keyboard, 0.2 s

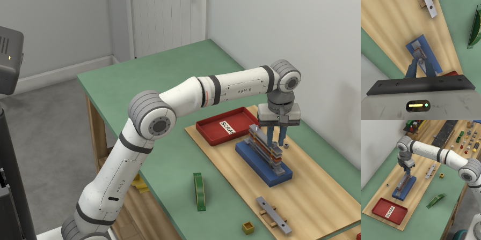R 263 1020 1204, 0 100 0, -100 0 -4, 21. Base. Camera 1154, -1 62 79, 100 1 0

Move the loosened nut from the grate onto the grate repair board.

> e25
